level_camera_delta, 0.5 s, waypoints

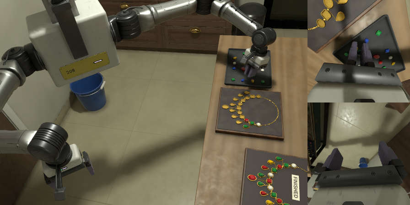R -323 689 367, 0 100 0, -92 0 -40, 94. L 326 871 918, -22 97 -13, -51 0 86, 13. Camera 1742, -9 74 67, 99 13 0

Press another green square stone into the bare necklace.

R500500500 L434501343500568500488
